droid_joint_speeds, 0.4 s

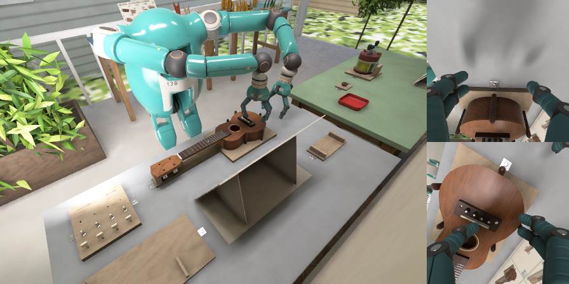R joints 99 -8 -63 38 76 -91 28, 464 189 110, 0 0 -100, 81 59 0, 59, tips 0 -38 145, 12 38 147, -12 38 147. L joints 63 85 -69 101 -75 62 28, 427 344 57, 1 -28 -96, 100 5 -1, 89, tips 0 54 145, 12 -53 147, -12 -53 147. Torso joints 478. Base. Camera 995 -347 646, -63 38 -68, 54 84 -3

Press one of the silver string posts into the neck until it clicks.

[0.00, 0.00, 0.00, 0.00, 0.00, 0.00, 0.00, 0.00, 0.000, -0.041, -0.006, 0.000, 0.038, -0.006, 0.000, 0.038, -0.006, 0.00, 0.00, 0.00, 0.00, 0.00, 0.00, 0.00, 0.29, 0.000, 0.000, 0.000, 0.000, 0.000, 0.000, 0.000, 0.000, 0.000, 0.000, 0.000, 0.000, 0.000]
